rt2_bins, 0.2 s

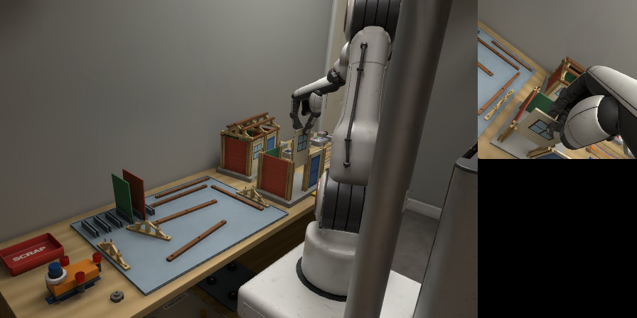R 432 -407 271, 3 1 -100, 100 4 3, 0, tips 22 57 176, 34 76 178, 9 76 178, -14 60 80, -31 59 72. Base. Camera -208 623 616, 63 -69 -36, -73 -68 4

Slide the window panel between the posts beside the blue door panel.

0 128 128 99 128 128 128 255 128 128 128 128 128 128 128 128 128 128 128 128 128 128 128 128 128 128
